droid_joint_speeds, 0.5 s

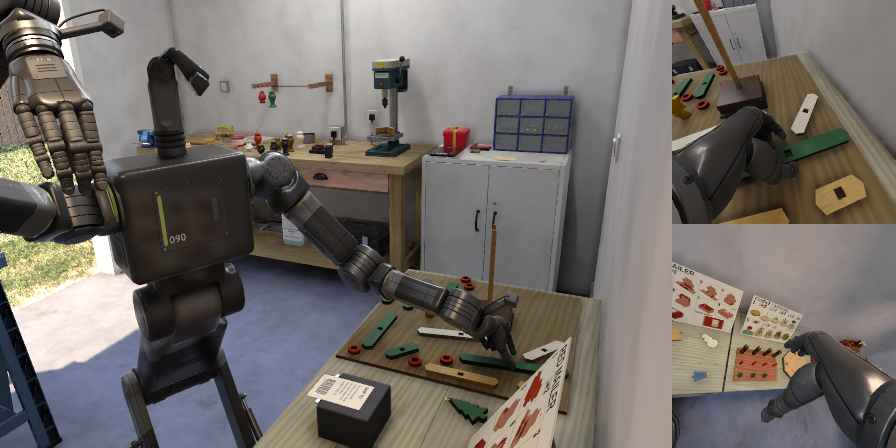R joints 123 45 -66 86 -95 111 -141, 440 -262 602, 0 0 -100, 100 0 0, 96, tips 15 -12 123, 21 106 124, 4 106 125, -13 107 122, -28 104 102. L joints 30 29 -12 67 -16 -92 130, 509 542 38, 41 28 -87, 56 -83 0, 26, tips 15 -18 124, 15 -75 126, 6 -43 74, -10 -40 66, -22 -39 60. Torso joints 356. Base. Camera 1117 -381 739, -77 55 -33, 60 80 -4

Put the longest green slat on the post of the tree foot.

[0.00, 0.00, 0.00, 0.00, 0.00, 0.00, 0.00, 0.00, 0.000, 0.000, 0.000, 0.000, 0.000, 0.000, 0.000, 0.000, 0.000, 0.000, 0.000, 0.000, 0.000, 0.000, 0.000, -0.01, -0.02, 0.00, -0.05, -0.01, 0.05, 0.03, 0.73, 0.000, 0.000, 0.000, 0.000, 0.000, 0.000, 0.000, 0.000, 0.000, 0.000, 0.000, 0.000, 0.000, 0.000, 0.000, 0.000, 0.000, 0.000, 0.000]
